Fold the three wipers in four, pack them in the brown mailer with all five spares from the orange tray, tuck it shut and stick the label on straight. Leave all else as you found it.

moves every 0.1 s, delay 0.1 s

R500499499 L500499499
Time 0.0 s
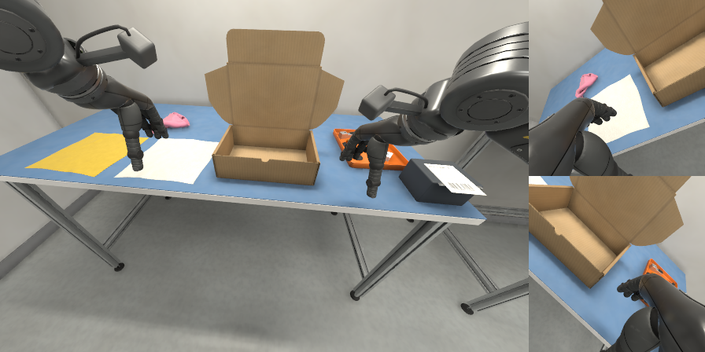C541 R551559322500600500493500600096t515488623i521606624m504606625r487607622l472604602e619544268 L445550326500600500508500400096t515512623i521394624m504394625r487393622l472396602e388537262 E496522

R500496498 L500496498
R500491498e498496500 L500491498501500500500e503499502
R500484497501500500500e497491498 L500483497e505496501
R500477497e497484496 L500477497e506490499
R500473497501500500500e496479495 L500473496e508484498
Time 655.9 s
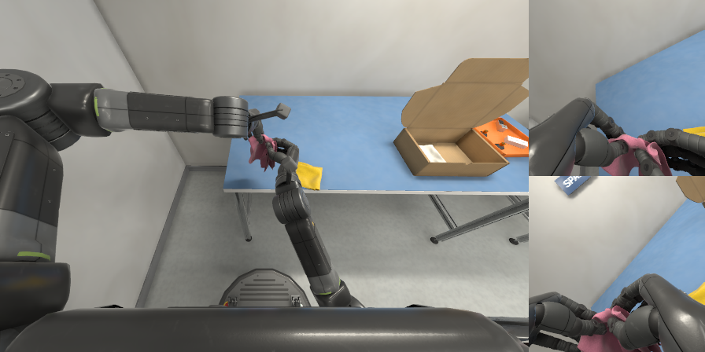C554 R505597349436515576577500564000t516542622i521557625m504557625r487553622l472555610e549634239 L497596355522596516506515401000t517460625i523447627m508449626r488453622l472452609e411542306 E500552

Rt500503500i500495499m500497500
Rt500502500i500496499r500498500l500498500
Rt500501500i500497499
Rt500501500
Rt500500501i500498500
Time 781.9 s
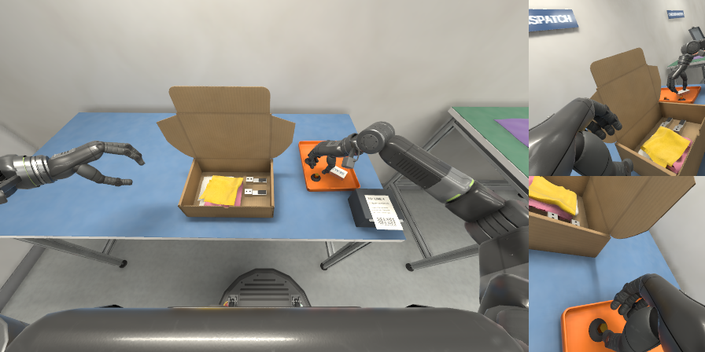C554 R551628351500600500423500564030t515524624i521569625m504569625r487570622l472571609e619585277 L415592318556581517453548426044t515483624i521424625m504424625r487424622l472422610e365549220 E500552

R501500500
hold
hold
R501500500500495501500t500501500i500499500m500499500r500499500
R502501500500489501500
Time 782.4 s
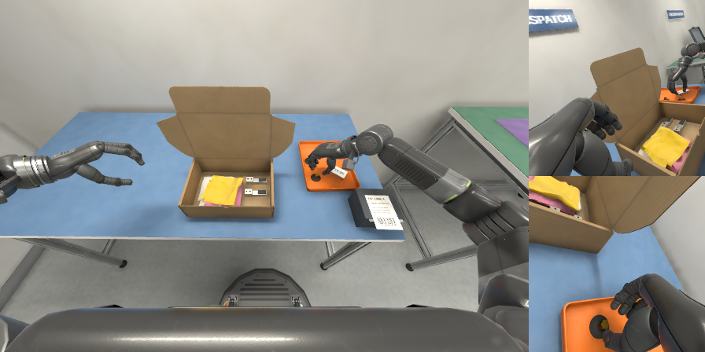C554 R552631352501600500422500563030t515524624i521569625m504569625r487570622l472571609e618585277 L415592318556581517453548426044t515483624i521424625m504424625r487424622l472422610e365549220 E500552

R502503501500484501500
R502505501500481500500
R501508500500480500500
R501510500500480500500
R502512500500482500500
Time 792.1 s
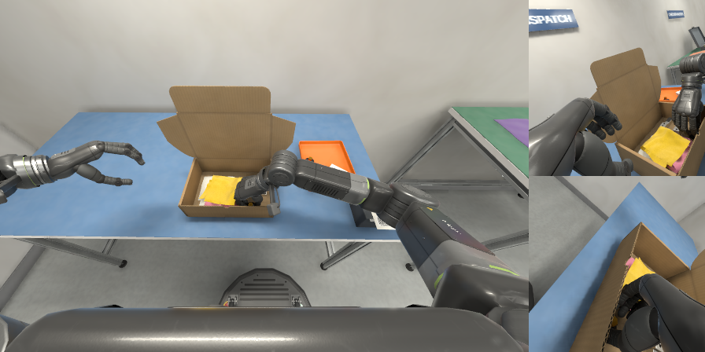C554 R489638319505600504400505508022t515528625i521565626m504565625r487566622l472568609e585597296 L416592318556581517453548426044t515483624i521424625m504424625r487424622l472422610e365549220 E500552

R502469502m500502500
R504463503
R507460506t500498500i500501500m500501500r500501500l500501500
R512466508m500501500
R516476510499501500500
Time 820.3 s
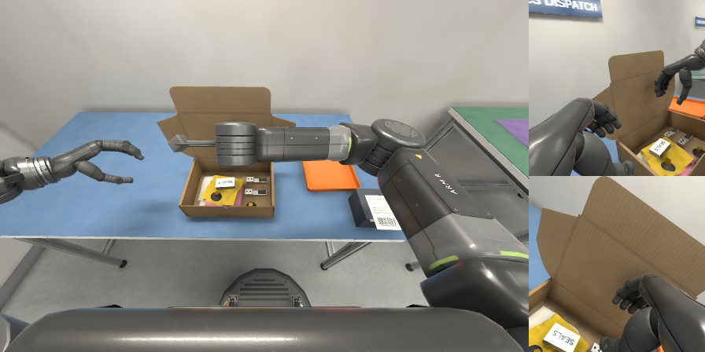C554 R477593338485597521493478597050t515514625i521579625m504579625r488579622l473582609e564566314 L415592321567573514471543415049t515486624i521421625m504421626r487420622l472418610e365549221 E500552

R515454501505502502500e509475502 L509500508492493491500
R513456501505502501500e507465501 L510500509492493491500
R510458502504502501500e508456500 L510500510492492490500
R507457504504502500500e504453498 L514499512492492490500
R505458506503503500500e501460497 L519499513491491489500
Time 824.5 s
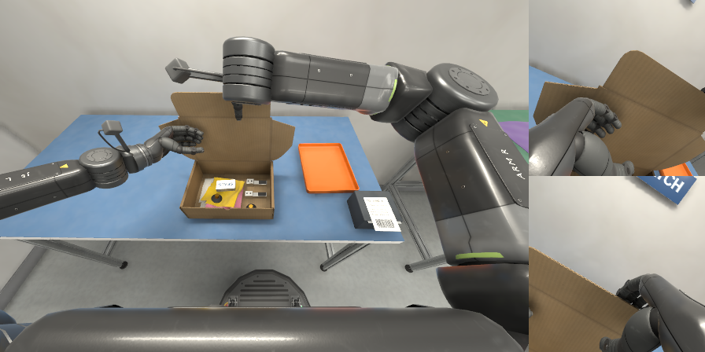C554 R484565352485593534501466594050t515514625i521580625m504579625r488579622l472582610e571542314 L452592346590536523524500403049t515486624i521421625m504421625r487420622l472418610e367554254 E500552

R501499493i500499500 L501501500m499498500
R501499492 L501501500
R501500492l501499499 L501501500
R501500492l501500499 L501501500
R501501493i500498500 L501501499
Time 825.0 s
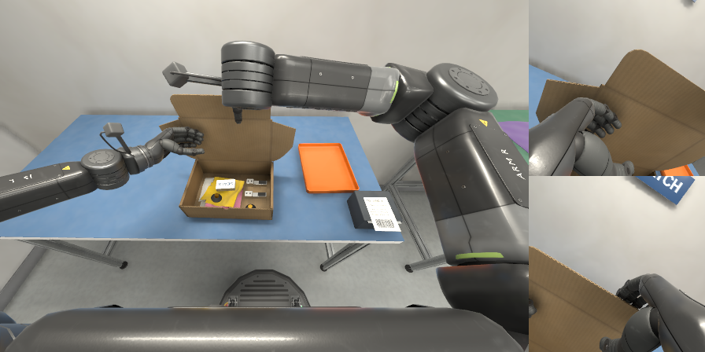C554 R484565349485593534501466594051t515514625i521580625m504580625r488580622l472581609e570542314 L452593346590536523525500403049t515486624i521421625m504421625r487420622l472418610e367555254 E500552

R501501493 L501502500m500497500
R501501493i500497500 L501502500
R501502493r500500499
R501502493 L501501500e500504499
R501503493i500496500 L501501500e501506500
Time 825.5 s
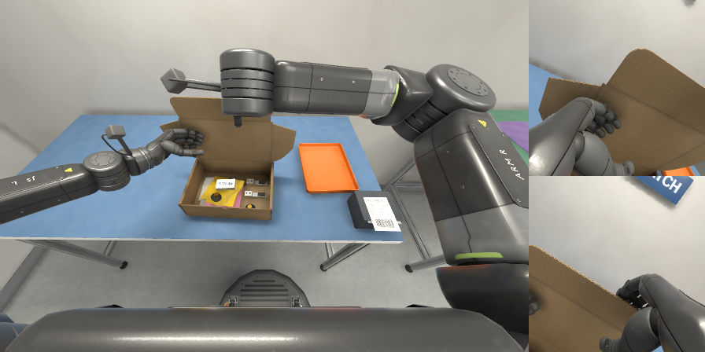C554 R485566347485593534501466594051t515514625i521581625m504580625r488580622l473582609e570543314 L452594346590536523525500403050t515486624i521421625m504421625r487420622l472418610e367556254 E500552

R500503493 L501501500e500505499
R500503493m501498500 L501501500e500504499
R501503494
R501503494i499495500
R501504495m500498499r500500501
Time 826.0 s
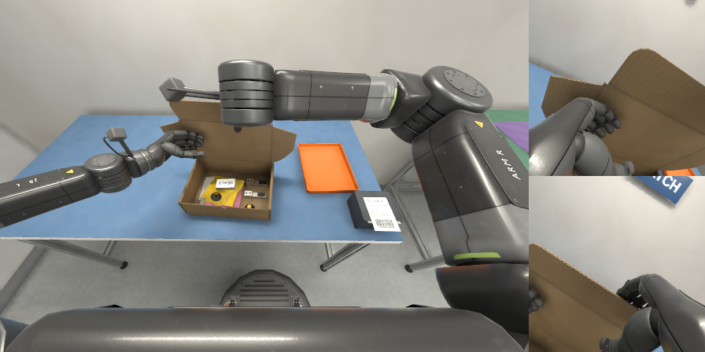C554 R484568344485593534501465594051t515514625i521581626m505580626r488580621l473582609e570543314 L452596346590536523525500403050t515486624i521421625m504421625r487420622l472418610e367559254 E500552

R501504494
R501504494
R501505494
R501504495i501496499
R501505495m499500500 Lm501498500
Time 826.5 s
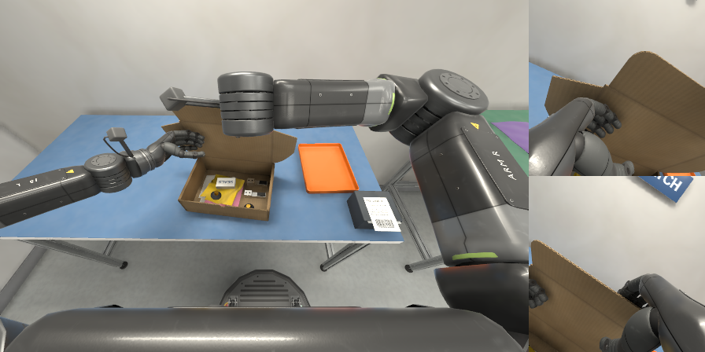C554 R484570341485593534501466594050t515514625i520579626m505579625r488580622l473582609e570544314 L452596346590536523525500403050t515486624i521421625m503420625r487420622l472418610e367559254 E500552

R501505495
R501505495
R501505496m500500501
R501505496
R501506496
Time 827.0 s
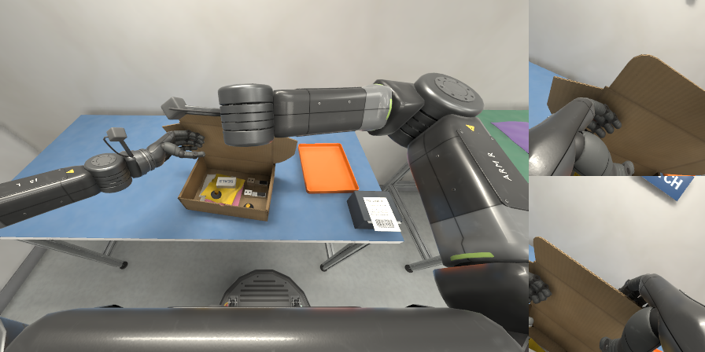C554 R484572340485593534501465594050t515514625i521580625m504579625r488580622l473582609e569546314 L452596346590536523525500403050t515486624i521421625m504420625r487420622l472418610e367559254 E500552

R501506496i500495500
R501507496e498500500
R501506496
R501506497i499494500
R501506497
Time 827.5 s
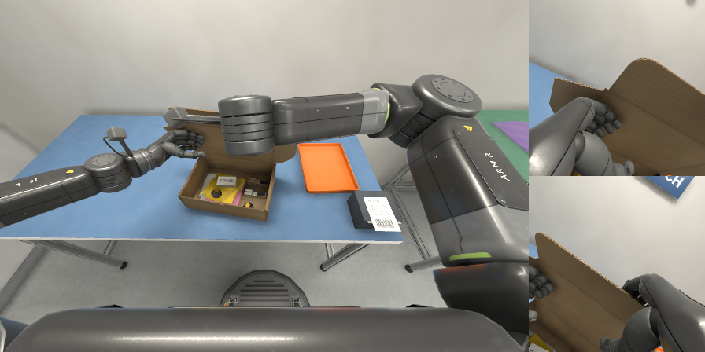C554 R484575338485593534501465594051t515514625i521581625m504579626r488580622l473582609e569546314 L452596346590536523525500403050t515486624i521421625m504421625r487420622l472418610e367559254 E500552

R501507498i500493500m501500499 Li500499500
R501507498
R501507498
R501507498i500493499
R501507498m499500500
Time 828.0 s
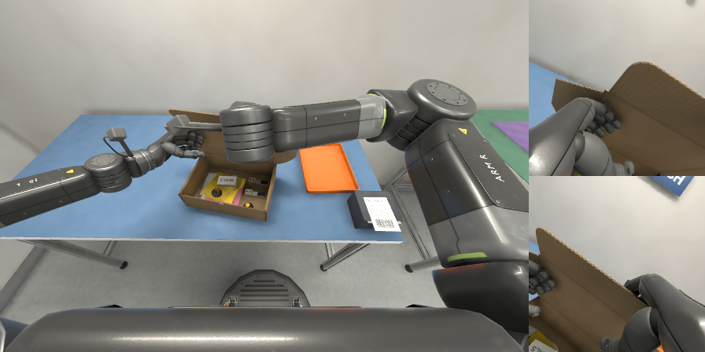C554 R484578338485593534501465594051t515514625i521580626m505580625r488580622l473582609e569548314 L452596346590536523525500403050t515486624i521422625m504420625r487420622l472418610e367559254 E500552

R501508498 Li500498501m500499501
R501506498i500493500 Li500497501
R501504499
Li501496500
Ri499492499
Lm500500499
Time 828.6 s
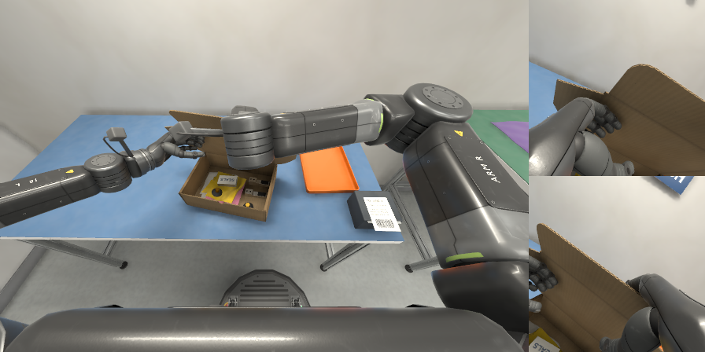C554 R484580337485593535501465594050t515514625i521580626m504579625r488580622l473582609e569549314 L452596346590536523525500403050t515486624i520422626m504419626r487420622l472418610e367559254 E500552

hold
R500500500500502499500 L501498498i501495499m500500499
R500499501500504497500 L500498497
R499499502500505496500i501494500 L498498495i501495500m500501500
R499498503500506496500 L497498493i501496500
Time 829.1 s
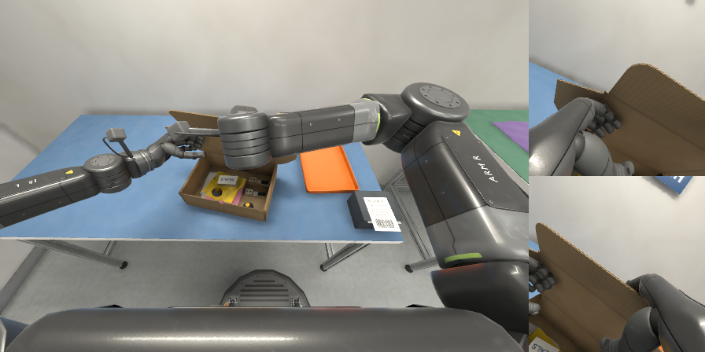C554 R484580338487593535503465594049t515514625i520578625m504579625r488580622l473582609e567549315 L452596345590536523524500403050t515486624i521421625m504420625r487420622l472418610e367559253 E500552

R499497504501507496500e484490501 L497499492
R499496504501508496500i500498500e483484500 L498500491i500502500
R499496504501509496500i500499500e481482499 L498500491i499503500
R498496504501508496500i500501500e479484498 L498499491i499503500
R498497504501508495500i500501500e481486498 L498500492
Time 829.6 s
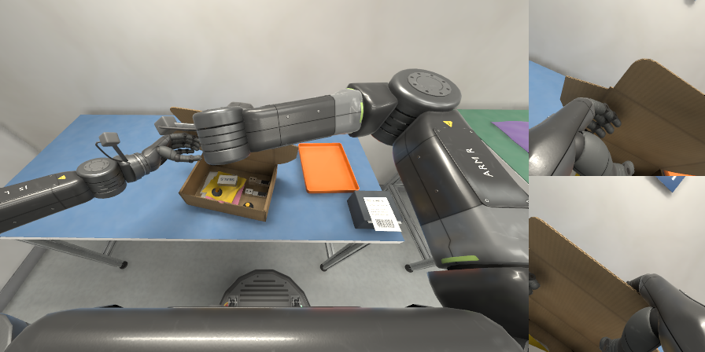C554 R484579340498593537512464592048t515514625i521575625m504579625r488580622l473582609e560544315 L450596342590536523524500403051t515486624i521419625m504421625r487420622l472418610e366559249 E500552

R499496504501507496500i500502500e483487498 L498500492e499503491
R500497503501506497500i500502500e485487497 L499499494e499504492
R500497502501505498500i500503500 L499499495
Rl499500501
R501498500500501499500
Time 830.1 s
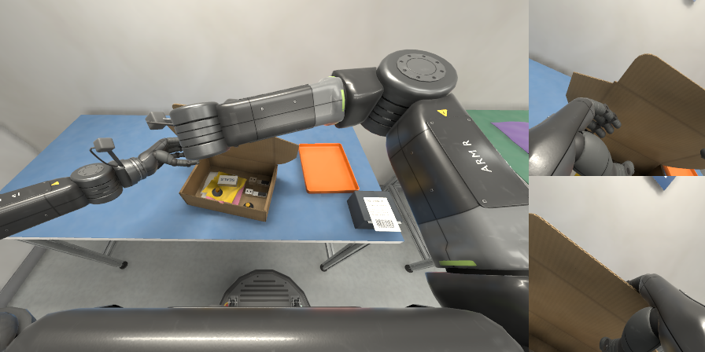C554 R483578342508592538520462590049t515514625i521578625m504579625r488580622l473582609e553538314 L449597339590536523524500403050t515486624i521420625m504421625r487420622l472418610e366560245 E500552

hold
Rl500499500
L501499499
hold
B500501499
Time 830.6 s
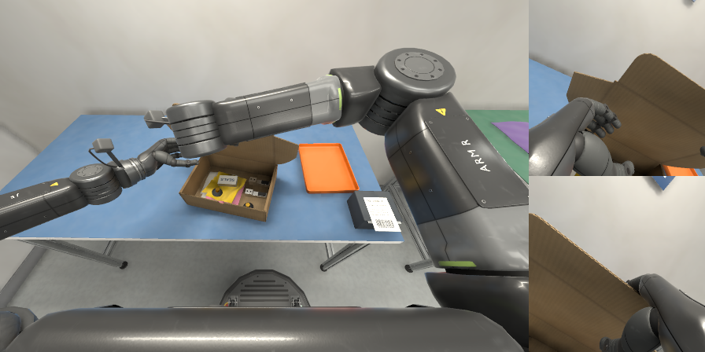C554 R483578342509592537520462590050t515514625i521579625m504579625r488580622l472582609e552537314 L449597339591536523524500403050t515486624i521420625m504421625r487420622l472418610e365560245 E500552

R502500500l501499500 B499502499
R503500501 B499503498
R503499501 B498504498
R504499500 B498505497
R504499501500499500500 B497506497
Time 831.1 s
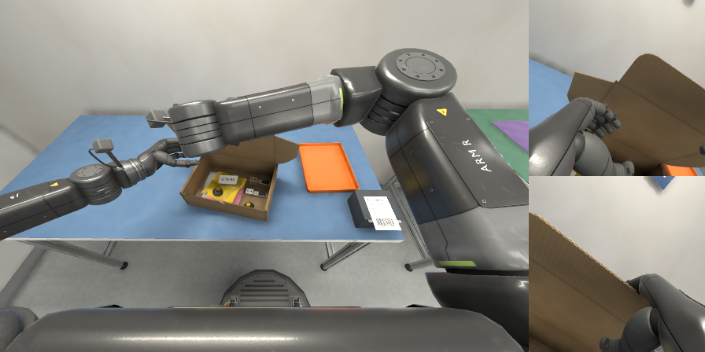C554 R484578343509592537520462590050t515514625i521579625m504579625r488580622l473581609e552538314 L449597339591536523524500403050t515486624i521420625m504421625r487420622l472418610e365560245 E500552

R505499501 B497506497
R506499502l500500499 B497507496
R506499502501499501500 B497508495
R507499503e507496499 B496510494
R507499503500499500500 B496510495
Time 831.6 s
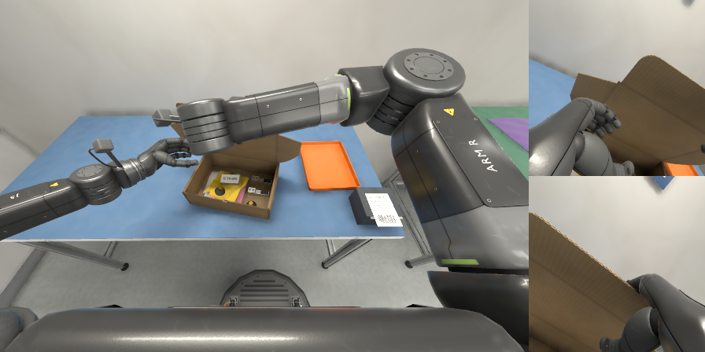C554 R486578344508592538519461590050t515514625i521579625m504579625r488580622l473581608e556538314 L448597339590536523524500403050t515486624i521420625m504421625r487420622l472418610e366560245 E500552

R507499503500499500500 B496511494
R507499503500498500500l500499501 B495512494
R508499504 B495512493
R508499504500499500500l499500501 B495512493
R509499505500499500500 B494513492
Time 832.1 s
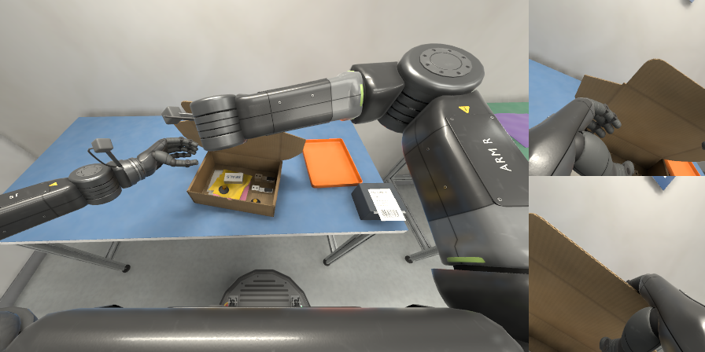C554 R489578346507592538517462591050t515514625i521579625m504579625r488580622l473581609e560536314 L449596339591536523524500403050t515486624i521420625m504421625r487420622l472418610e366560245 E500552

R510500506500498500500 B494515492
R509499505 B494515492
R508499504501498500500 B494515492
R509499505 B493515491
R510499505500498501500l501500500 B493516491
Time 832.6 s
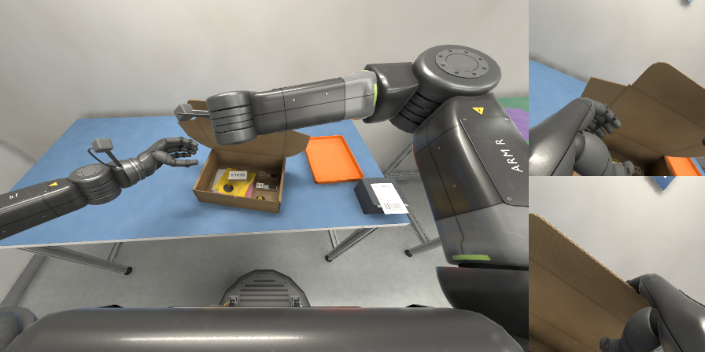C554 R493578349507592538514461591050t515514625i521579625m504579625r488580622l472582609e565536314 L448596339591536523524500403050t515486624i521420625m504421625r487420622l472418610e366560245 E500552

R510499506500498501500 B493516491
R511499506500498500500 B494517491
R510500506500498500500 B494517491
R510500507500498500500 B493517491
R510500507 B493516491
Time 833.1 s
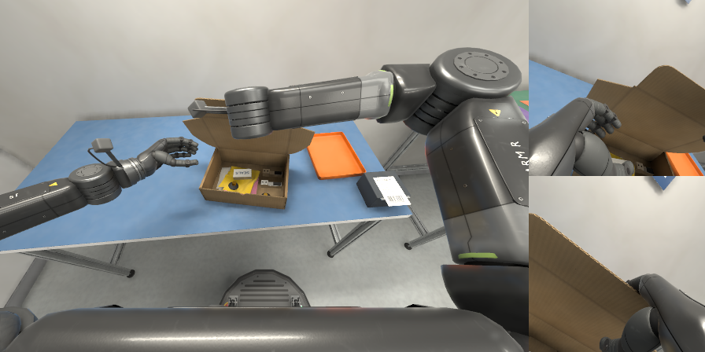C554 R497578353505592538511462592050t515514625i521579625m504579625r488580622l473582609e572537313 L448596339591536523524500403050t515486624i521420625m504421625r487420622l472418610e366560245 E500552

R511499506501498500500 B493517490
R510499506 B493517490
R510499506500498500500 B493517490
R509499506500498501500e511498497 B493516491
R510499507500498501500l500499499 B493516491
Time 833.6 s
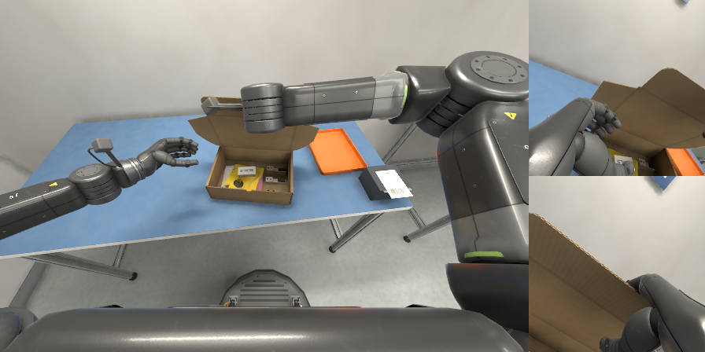C554 R501578356504592538508462592050t515514625i521579625m504579625r488580622l473582609e577538312 L448596339591536523524500403050t515486624i521420625m504421625r487420622l472418610e366560245 E500552

R509499507 B493516491
R509499506500498500500 B494516491
R509499506 B494516491
R509499506501498500500l500499500 B494515492
R509499506l499500501 B493515492
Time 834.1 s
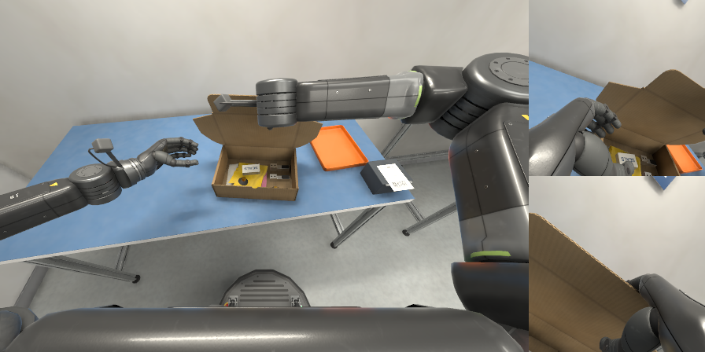C554 R505578360503592538505462592050t515514625i521579625m504579625r488580622l473581608e582538311 L448597339591536523524500403050t515486624i521420625m504421625r487420622l472418610e366560245 E500552

R509499505500498500500 B494514492
R508499505l500500501 B494513492
R507499505500498501500 B495513493
R507500505 B495513493
R507499505 B495512494
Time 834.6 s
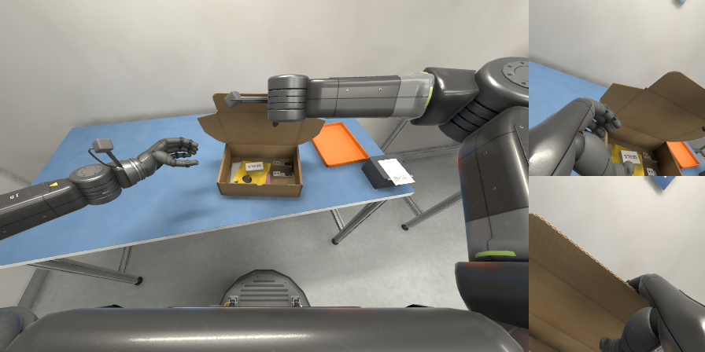C554 R509578363501592538502462592050t515514625i521579625m504579625r488580622l472582610e586538309 L448596339590536523524500403050t515486624i521420625m504421625r487420622l472418610e366560245 E500552

R506500505500499500500 B495511494
R506499504 B496510495
R506499503500499500500 B496509495
R506499503501499500500 B497508495
R505499503501499500500l500500499 B497508495
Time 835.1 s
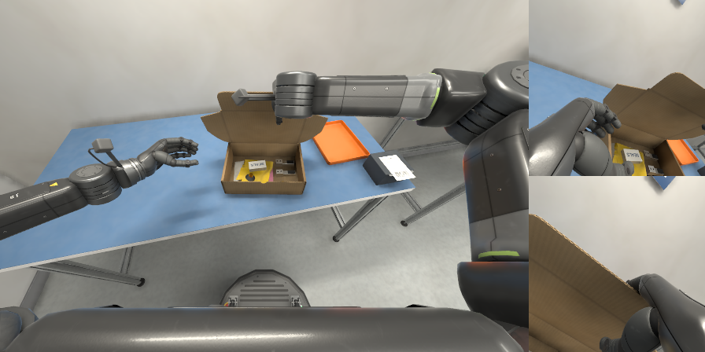C554 R511578366501592538500462592050t515514625i521579625m504579625r488580622l472582610e589539308 L448597339590536523524500403050t515486624i521420625m504421625r487420622l472418610e366560245 E500552

R504499503 B497507496
R504499503500499501500 B497506497
R503499501 B498505497
R503499500 B499504498
R503499501500500500500 B499503498
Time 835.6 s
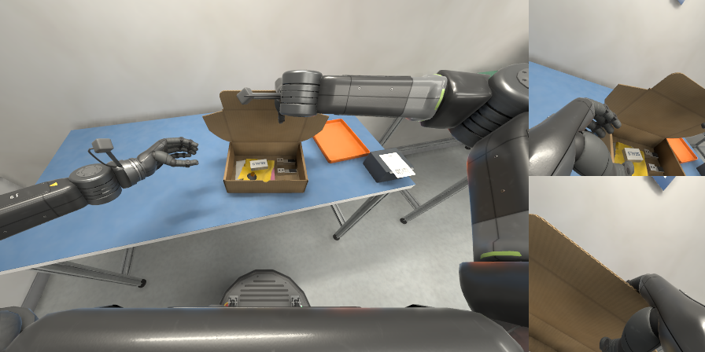C554 R512578367500592539499461592050t515514625i521579625m504579625r488580622l472582609e591540307 L448596339590536523524500403050t515486624i521420625m504421625r487420622l472418610e365560245 E500552

Rl501500501
R502499500l501499501
Rl500500501
hold
hold
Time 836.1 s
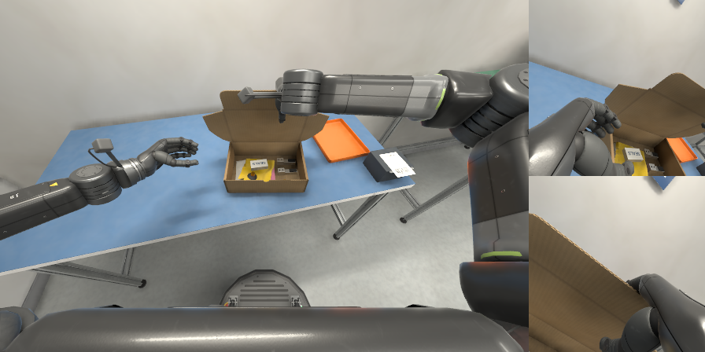C554 R513578368500592538499462592050t515514625i521579625m504579625r488580622l473582610e591540307 L448596339590536523524500403050t515486624i521420625m504421625r487420622l472418610e365560245 E500552

R501499500t500501500i500499500r500499500l500501500
R501498502499500500500r500497500l500502500
R501497504498500500500t501508499i500496500m500499500r500494500
R501497505497500501500t501518497i500491499m500496500
R501497506497500501500t501520496i500490498m500494499r500496500
R501497506497500500500t502523493i499486497m501491498r500496500
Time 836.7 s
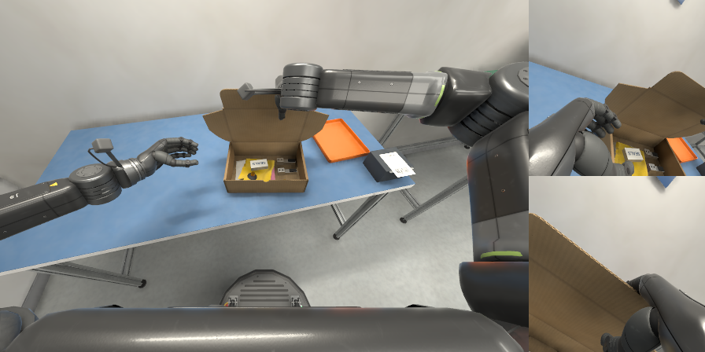C554 R513577369500593536499464593039t516523624i521574625m504578625r488575622l473585610e590539307 L448596339590536523524500403050t515486624i521420625m504421625r487420622l472418610e365560245 E500552

R501496506497500500500t501516495m501492499r500495500
R501496505497500500500t501510497i500492499
R501496505497500500500t500502500i500496499m500498500
R501496505497500500500t500501500
R501496506t500503499i500496499m500499500
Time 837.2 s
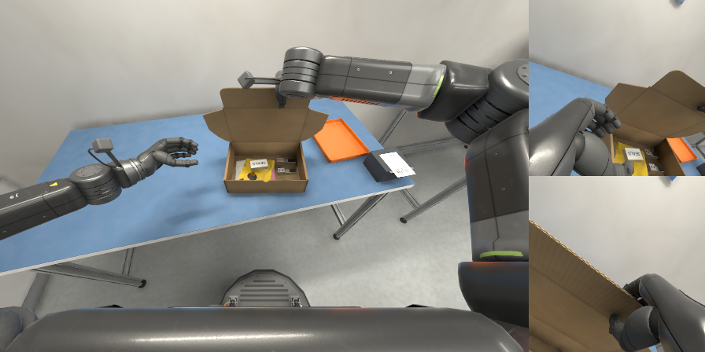C554 R513576372500595531499469595004t517545618i521562623m505568623r488569622l473585610e589538308 L448597339590536523524500403050t515486624i521420625m504421625r487420622l472418610e365560245 E500552

R501497506498500501500t501507497i500494498m500496499
R501497505497500501500t501509497i500490498m500493499r500494500
R501497504t501509497m500493499r500493500
R501496503498500500500i500489497m500495500r500494499
R501497502t501511495i499488496m500496499r500495499
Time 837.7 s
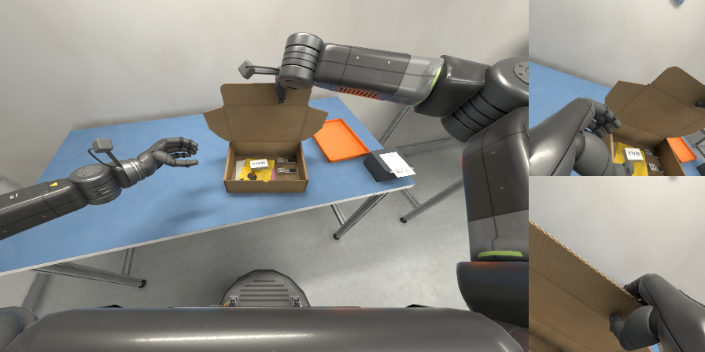C554 R513575375499596526499474596000t517547618i521560623m505563623r488566622l473585610e587538308 L448597339590536523524500403050t515486624i521420625m504421625r487420622l472418610e365560245 E500552

Rt501512495i499488496m500496499
Ri499488496m500496499r500497500
Rt501513494i500487496r500497499
Rt501514493m500495499r500496499
Ri500486495
Rt502515493
Ri499486495m500495499
Rt502516492
hold
R501500499t502517492i499485494m500494498
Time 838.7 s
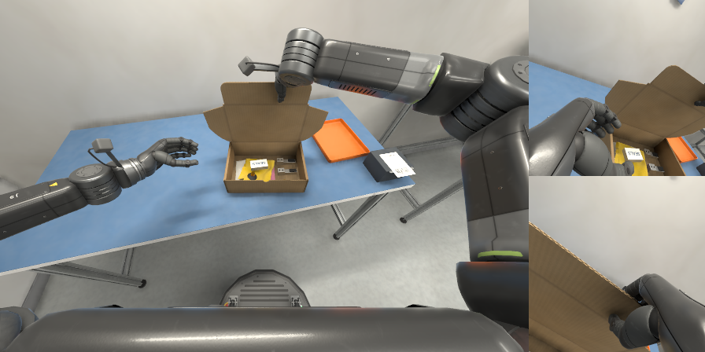C554 R513575376499597526499474597000t517546620i521558625m504559624r487560622l473585610e587538308 L448597339590536523524500403050t515486624i521420625m504421625r487420622l472418610e365560245 E500552

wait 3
R501501498503501500500t502518491i499484494
R501501497508501500500
R501502495513500500500
R501503495515500500500e507504498
R501503494515500500500
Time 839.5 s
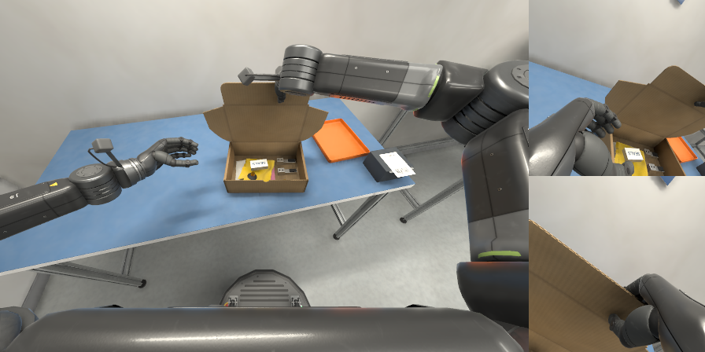C554 R513575376500593537499463593000t517547620i522558625m504559625r487560622l473585610e588539308 L448596339591536523524500403050t515486624i521420625m504421625r487420622l472418610e365560245 E500552

R501503495515500500500
R501504496515500500500
R501504496515500500500
R501504496516500500500
R501505496516500500500
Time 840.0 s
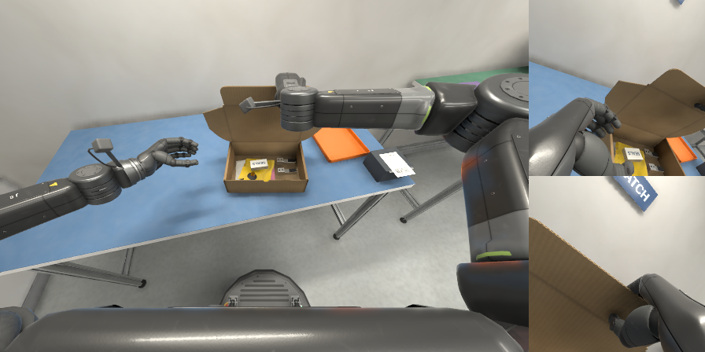C554 R513576374499581559499441581000t517547620i522558625m504559625r487560622l473585610e591543308 L448596339591536523524500403050t515486624i521420625m504421625r487420622l472418610e365560245 E500552

R501504498513500500500e500508501
R501503499
hold
Rt502518490i498484493m501493497
hold
R501502501502500500500
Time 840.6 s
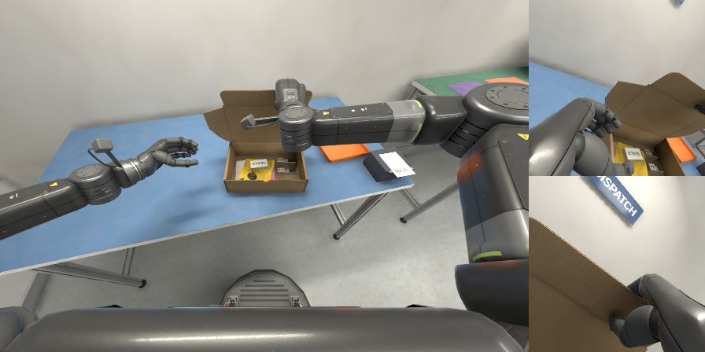C554 R513576374499572569499430572000t517547620i522558625m504559625r487560622l473585610e591546308 L448596339590536523524500403050t515486624i521420625m504421625r487420622l472418610e365560245 E500552

R501503501508500500500
R501505501513500500500m500494497r501498500
R501506500516500500500
R501507499517500500500
R501507499517500500500e494514503
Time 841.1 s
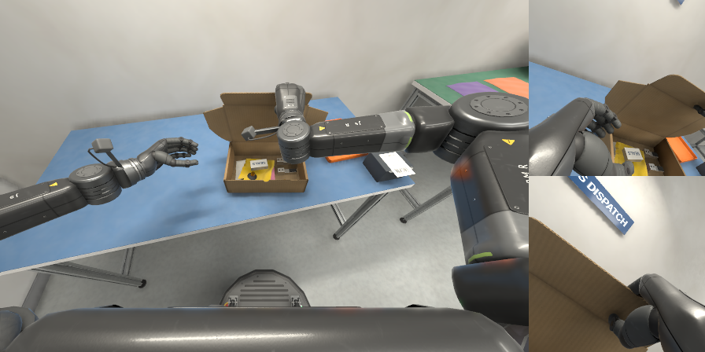C554 R513577374499560580500420560000t517547620i521558625m505559624r488560622l473585610e590550309 L448596339590536523524500403050t515486624i521420625m504421625r487420622l472418610e365560245 E500552

R501507499517500500500
R501507500516500500500
R501507500516500500500
R501507500516500500500
R501507500516500500500e489514503
